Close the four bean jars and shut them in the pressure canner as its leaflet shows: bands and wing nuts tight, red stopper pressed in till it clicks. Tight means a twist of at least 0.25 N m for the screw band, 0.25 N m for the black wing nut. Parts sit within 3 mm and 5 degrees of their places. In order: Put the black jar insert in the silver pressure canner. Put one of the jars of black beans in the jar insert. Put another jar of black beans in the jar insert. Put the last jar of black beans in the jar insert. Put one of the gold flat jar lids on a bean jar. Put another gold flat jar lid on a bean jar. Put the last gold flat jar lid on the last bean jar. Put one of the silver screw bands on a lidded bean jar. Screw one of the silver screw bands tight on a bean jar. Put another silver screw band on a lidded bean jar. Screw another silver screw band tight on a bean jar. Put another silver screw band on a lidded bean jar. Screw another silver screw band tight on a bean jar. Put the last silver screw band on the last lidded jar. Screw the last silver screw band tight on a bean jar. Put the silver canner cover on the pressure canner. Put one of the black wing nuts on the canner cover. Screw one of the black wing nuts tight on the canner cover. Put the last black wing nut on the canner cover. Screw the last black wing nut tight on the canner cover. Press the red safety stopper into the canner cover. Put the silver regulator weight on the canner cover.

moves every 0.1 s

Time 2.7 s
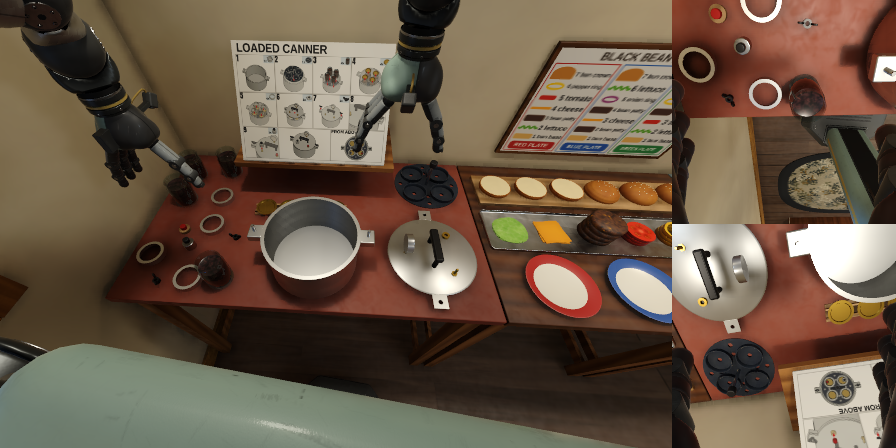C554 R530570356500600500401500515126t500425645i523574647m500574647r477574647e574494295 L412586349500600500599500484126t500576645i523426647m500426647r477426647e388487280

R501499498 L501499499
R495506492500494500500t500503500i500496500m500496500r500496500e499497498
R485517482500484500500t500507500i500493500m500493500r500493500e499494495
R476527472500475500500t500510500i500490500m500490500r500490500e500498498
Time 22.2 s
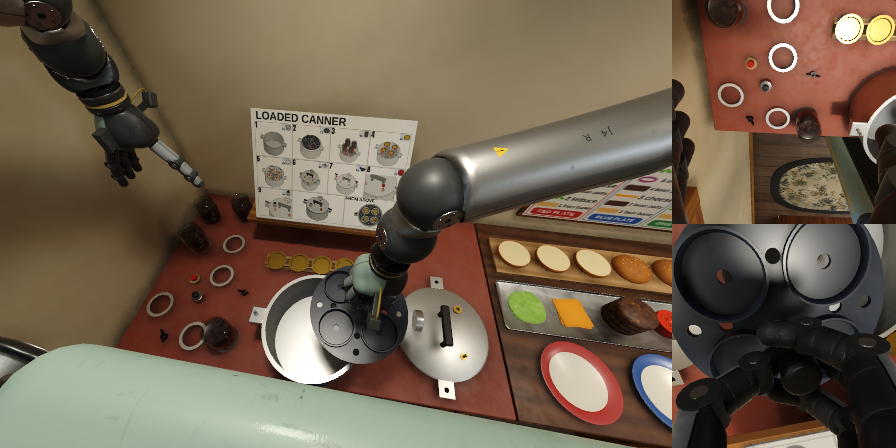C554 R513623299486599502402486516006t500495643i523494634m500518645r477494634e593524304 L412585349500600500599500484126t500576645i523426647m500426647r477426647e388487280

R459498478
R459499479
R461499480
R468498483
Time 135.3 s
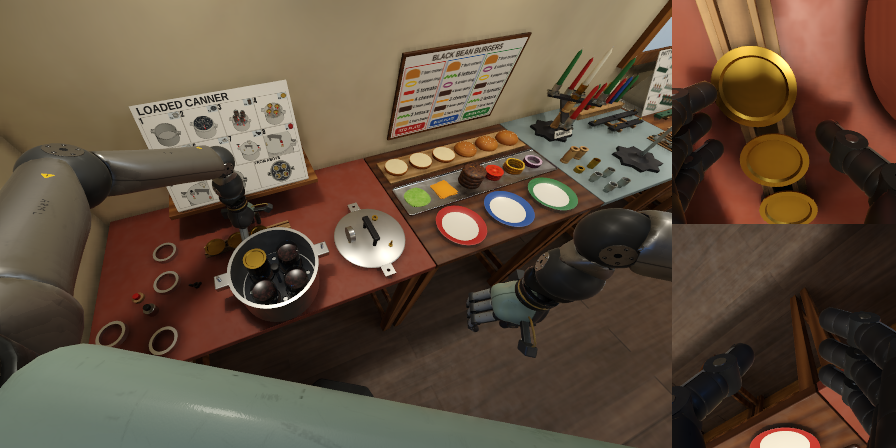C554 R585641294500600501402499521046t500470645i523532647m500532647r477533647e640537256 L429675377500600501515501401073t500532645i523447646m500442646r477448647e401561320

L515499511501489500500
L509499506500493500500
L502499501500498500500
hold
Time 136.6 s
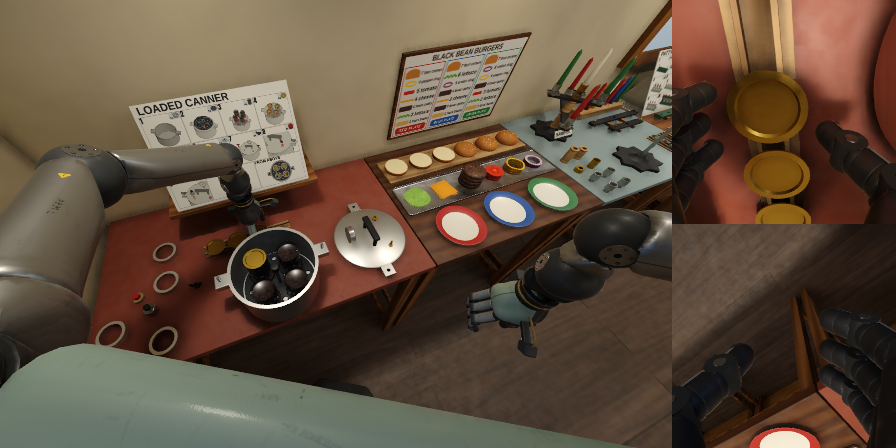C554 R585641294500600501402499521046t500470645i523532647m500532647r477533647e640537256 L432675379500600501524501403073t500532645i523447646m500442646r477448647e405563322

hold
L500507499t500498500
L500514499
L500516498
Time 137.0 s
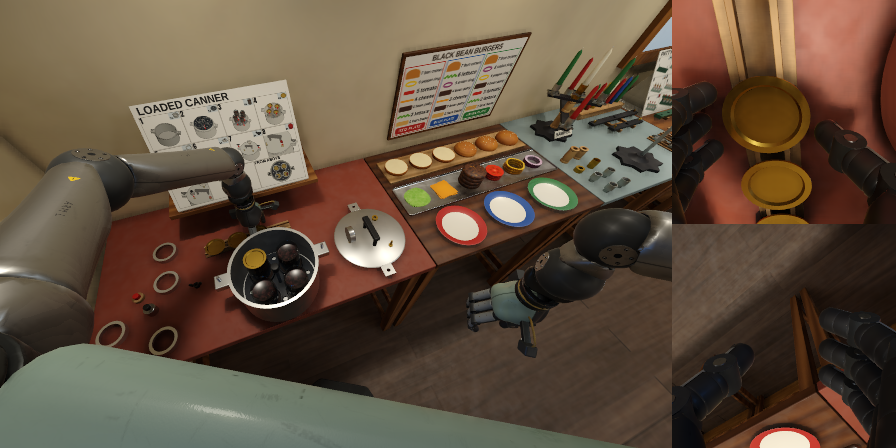C554 R585641294500600501402499521046t500470645i523532647m500532647r477533647e640537256 L432679380500600501524501403072t500531645i523447646m500442646r477448647e406565322

L500514499
L500508499
hold
hold
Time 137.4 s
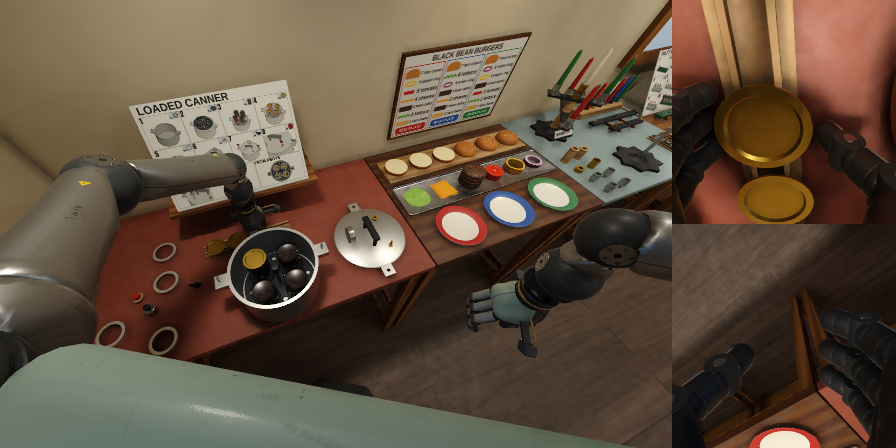C554 R585641294500600501402499521046t500470645i523532647m500532647r477533647e640537256 L432683379500600501524501403071t500530645i523447646m500442646r477448647e408567322

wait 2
Lt500498500i500502500m500502500r500502500
hold
Lt500498500i500502500
Lt500498500i500502500m500502500r500502500
Lt500498500i500502500m500502500r500502500
Lt500498500i500502500m500502500r500502500
Lt500498500i500502500m500502500r500502500
Li500502500r500502500
Li500502500r500502500
Li500502500r500502500
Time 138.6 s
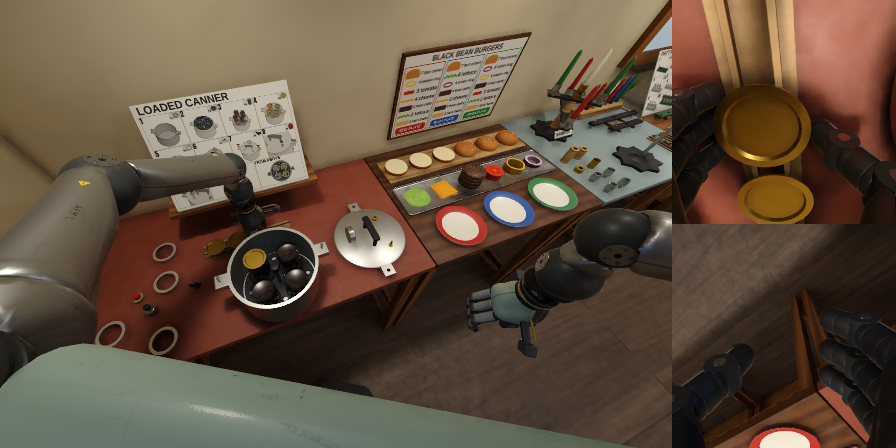C554 R585641294500600501402499521046t500470645i523532647m500532647r477533647e640537256 L432683379500600501524501403064t500527645i523452646m500445646r477453647e408567322

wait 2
L500500499i500502500
hold
L500500499
hold
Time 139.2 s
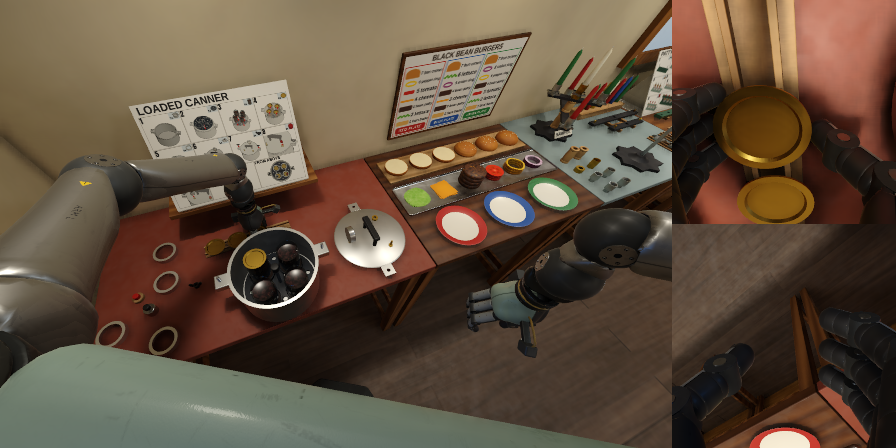C554 R585641294500600501402499521046t500470645i523532647m500532647r477533647e640537256 L432683380500600501524501403064t500527645i523453646m500446646r477453647e408567322

L500496498
L499492498
L496490497500502500500
L494490494500505500500
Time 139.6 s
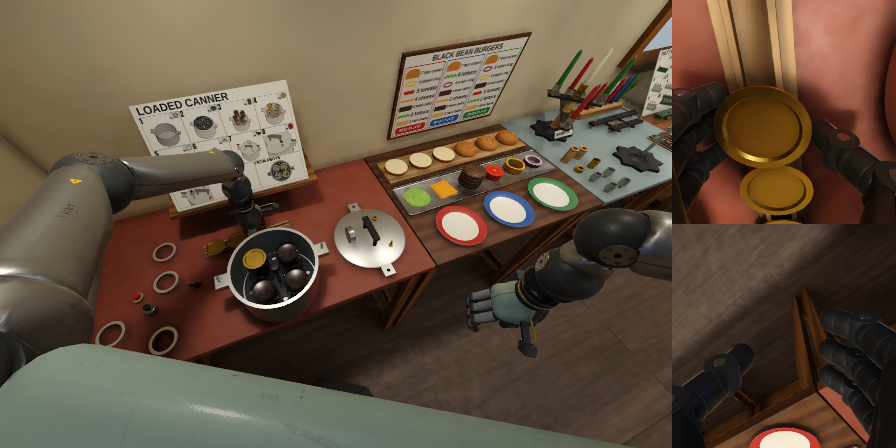C554 R585641294500600501402499521046t500470645i523532647m500532647r477533647e640537256 L431680379500600501521501402064t500527645i523453646m500446646r477453647e406566322

L490491490500509500500
L486491487500512500500
L484488484500515500500e482486494
L483485482500517500500
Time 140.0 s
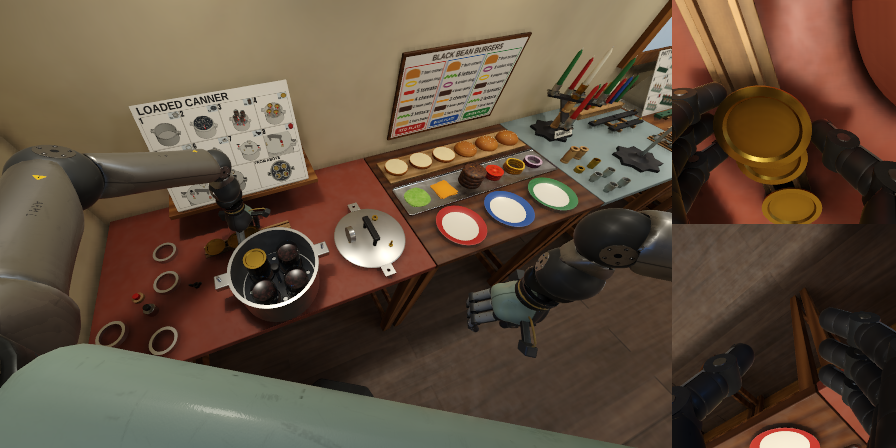C554 R585641294500600501402499521046t500470645i523532647m500532647r477533647e640537256 L426676374500600502505502400064t500527645i523453646m500446646r477453647e398561319

L484480480500519500500
L486475479500520500500
L492469480500518500500
L497466481499515500500
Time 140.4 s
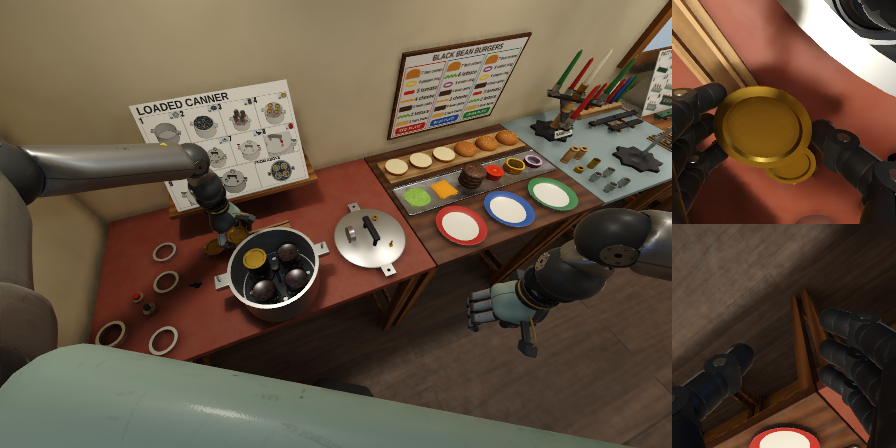C554 R585641294500600501402499521046t500470645i523532647m500532647r477533647e640537256 L420666366500600502476502403064t500527645i523453646m500446646r477453647e387552312

L502468485499512500500
L506471488499509500500e494483494
L509474490499506500500
L512475489500505500500
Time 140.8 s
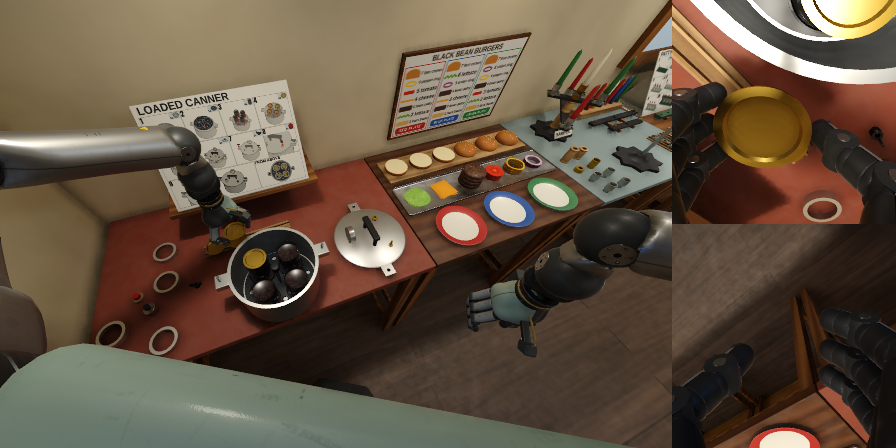C554 R585641294500600501402500521046t500470645i523532647m500532647r477533647e640537257 L423653361500600502462502407064t500527645i523453646m500446646r477453647e382545308

L517476485500505500500
L524477481499504500500
L532482475499503500500
L539488471500502500500
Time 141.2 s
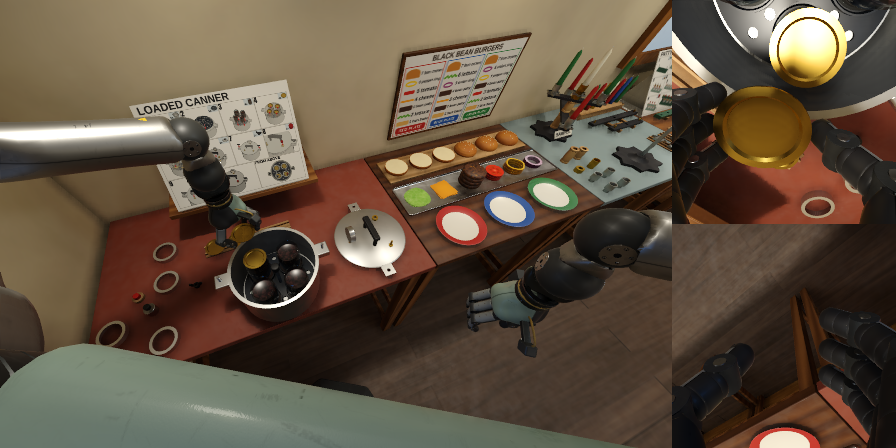C554 R585641294500600501402500521046t500470645i523532647m500532647r477533647e640537257 L433643352501600502456502410064t500527645i523453646m500446646r477453647e382542307

L544495468e516498514
L547502466500499500500e522499519
L548508465499497500500e526505522
L547511465499497500500e532508524
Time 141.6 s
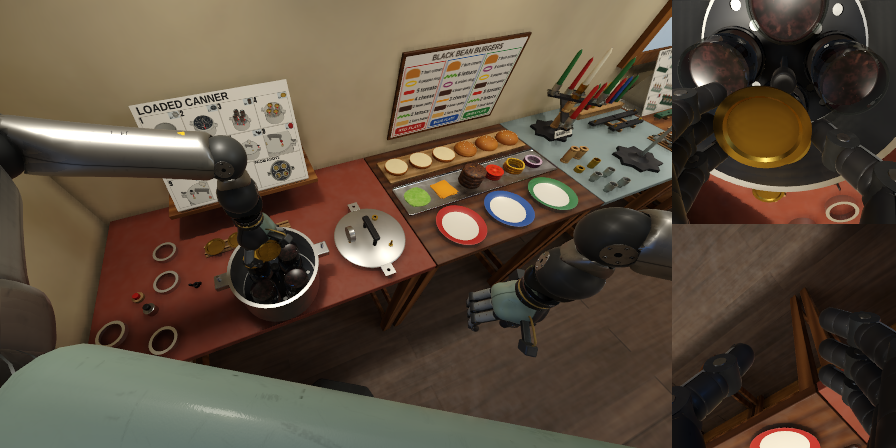C554 R585641294500600501402500521046t500470645i523532647m500532647r477533647e640537257 L453644338500600502458502409064t500527645i523453646m500446646r477453647e390542315

L539509471500498500500
L530507478500498499500
L515504488
hold
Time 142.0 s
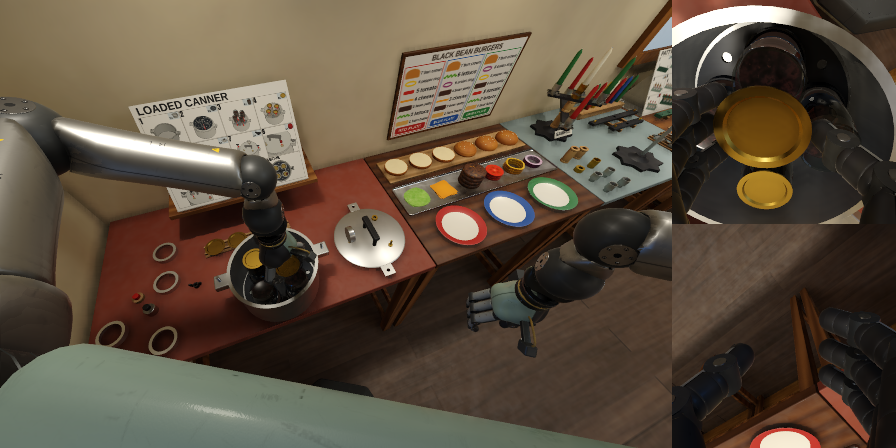C554 R585641294499600501402499521046t500470645i523532647m500532647r477533647e640537257 L466647329500600501460501408064t500527645i523453646m500446646r477453647e400545321

L499499499
hold
L500501499
L506510498
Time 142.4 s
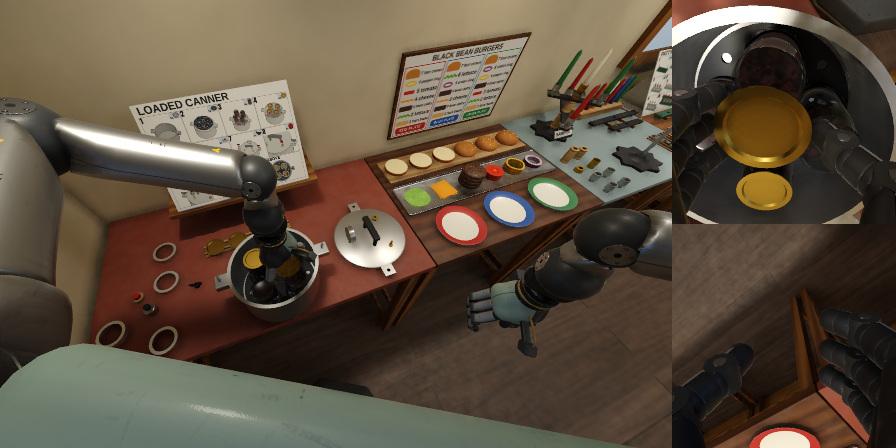C554 R585641294500600501402499521046t500470645i523532647m500532647r477533647e640537257 L467648329501600501460502408064t500527645i523453646m500446646r477453647e400545321

L510519495
L508524495
L504523498
L501514498
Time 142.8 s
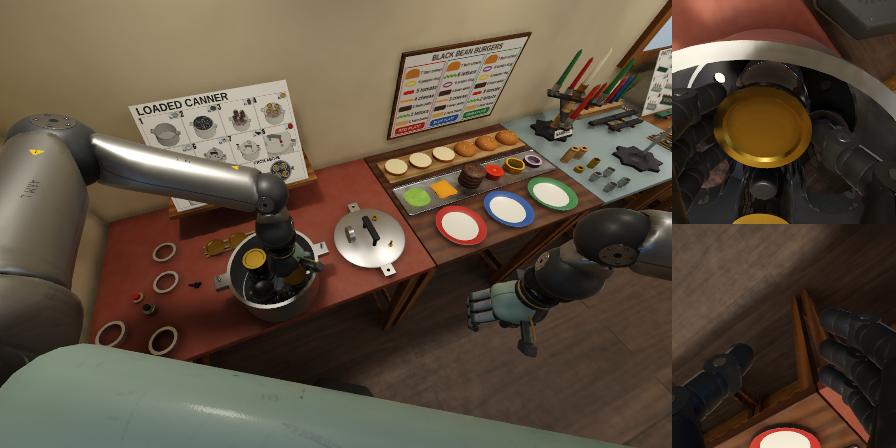C554 R585641294500600501402499521046t500470645i523532647m500532647r477533647e640537256 L470658328500600501460501408064t500527645i523453646m500446646r477453647e404552323

hold
hold
L499499499t500498499
Lt500499500
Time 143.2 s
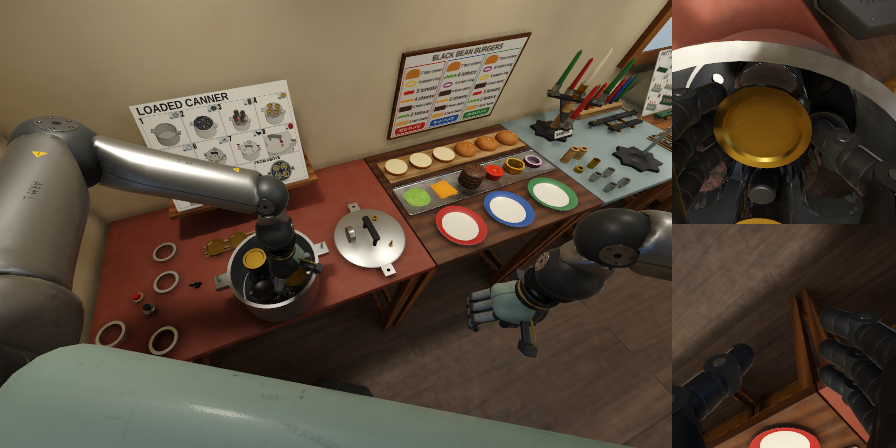C554 R585641294500600501402499521046t500470645i523532647m500532647r477533647e640537257 L470658328501600501460501408063t500526645i523454646m500446646r477453647e404553323

Lt500505500i500494500m500495500r500494500
Lt500509500
Lt500510500
Lt500504500
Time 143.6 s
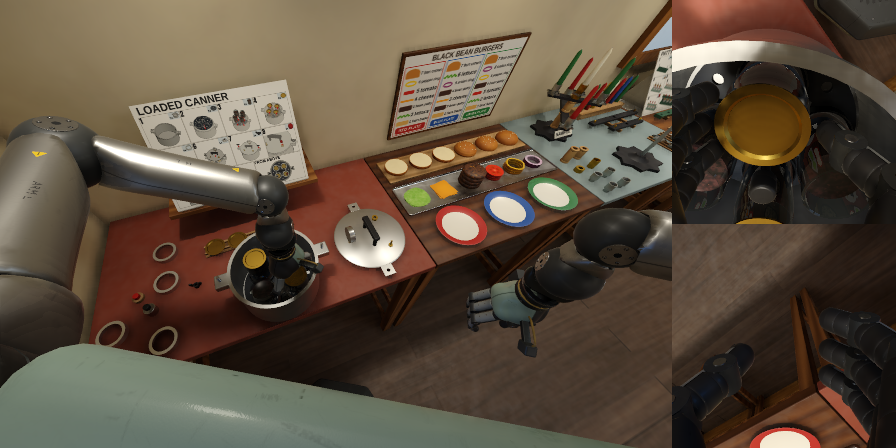C554 R585641294500600501402499521046t500470645i523532647m500532647r477533647e640537257 L470658328501600501460501408075t500533645i523448646m500441646r477448647e404553323

Lt500499500
hold
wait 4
L498482500e499487500
L493465501e492476497
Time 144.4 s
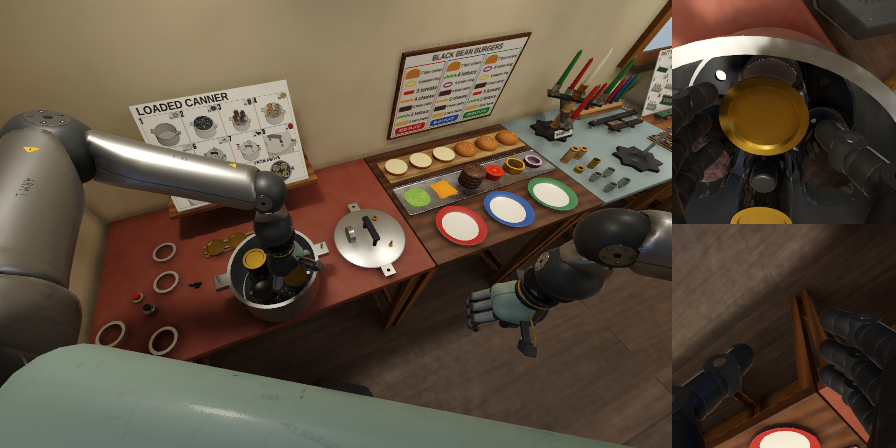C554 R585641294500600501402499521046t500470645i523532647m500532647r477533647e640537256 L470653328501600501460502408073t500531645i523448646m500441646r477448647e404551323

L475464507500498500500
L456473513500495500500
L447483520500490500500
L445492525500485500500
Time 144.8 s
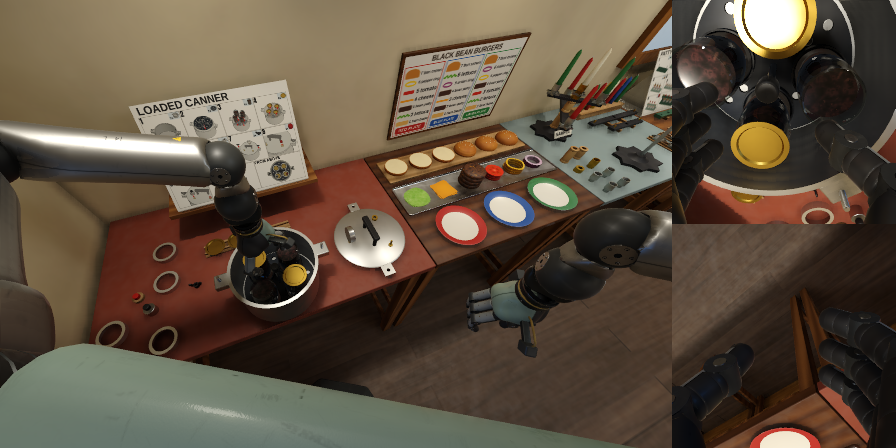C554 R585641294500600501402499521046t500470645i523532647m500532647r477533647e640537257 L451643335501600502471502404073t500531645i523448646m500441646r477448647e389543314

L447500530500480500500e472498476
L450506531500477501500e482501483
L452511533500476501500e489503489
L455515534500476500500
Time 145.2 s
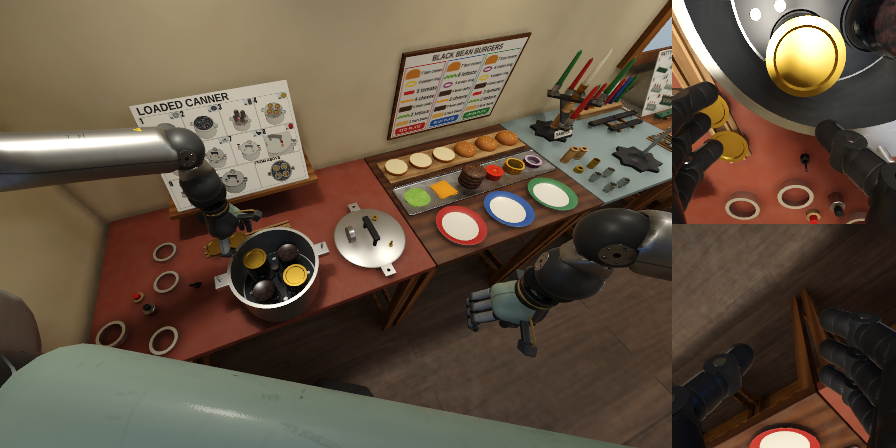C554 R585641294500600501402499521046t500470645i523532647m500532647r477533647e640538257 L429647350500600501505501400073t500531645i523448646m500441646r477448647e379544305

L461521534500478500500
L466527532501481501500
L476528528501485501500
L486527523501490501500
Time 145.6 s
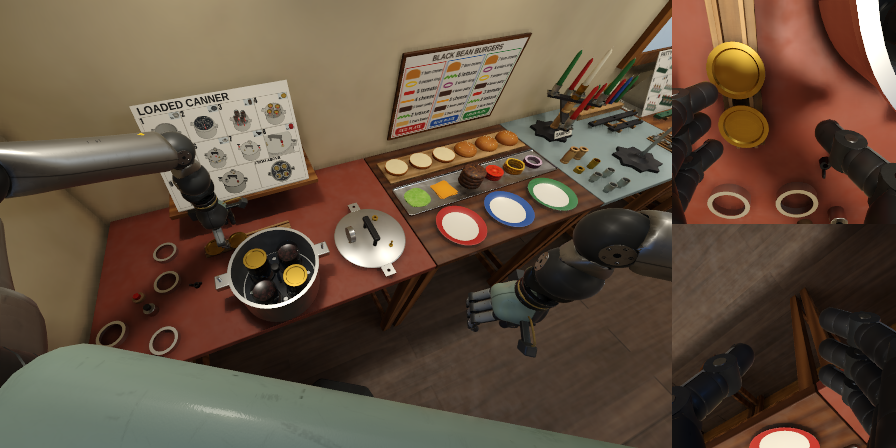C554 R585641294500600501402500521046t500470645i523532647m500532647r477533647e641537256 L416659363500600501532501405073t500531645i523448646m500441646r477448647e382549307

L493525518501493500500
L497523514501495500500
L499520511
L501519509501499500500
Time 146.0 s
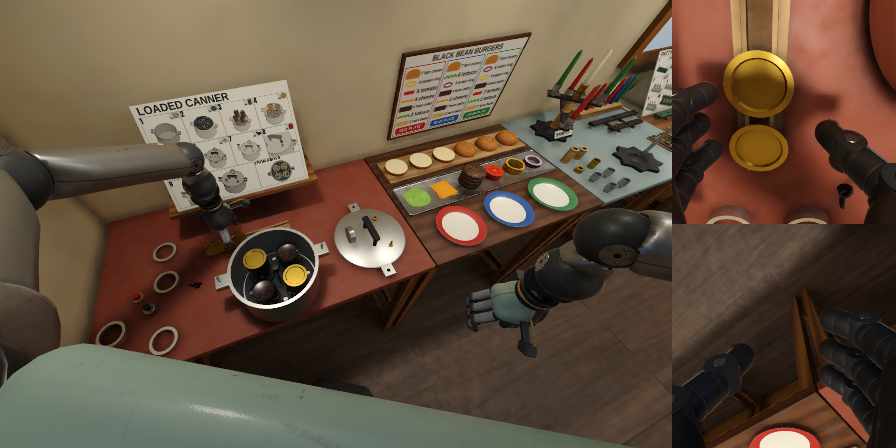C554 R585641294500600501402500521046t500470645i523532647m500532647r477533647e640537256 L414668369500600501537501407073t500531645i523448646m500441646r477448647e387555312

L502519509e517510512
L504518508501499500500
L503510505
hold
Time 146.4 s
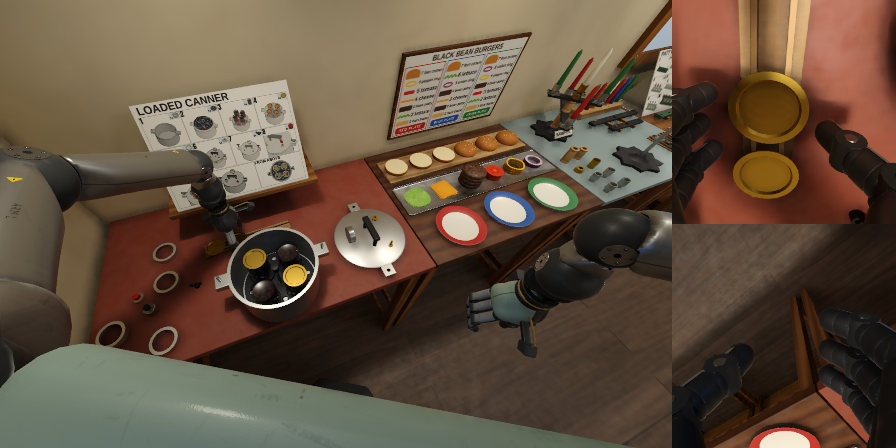C554 R585641294500600501402500521046t500470645i523532647m500532647r477533647e640537256 L415675373500600501538501408073t500531645i523448646m500441646r477448647e393559315

hold
L500499498
hold
hold
hold
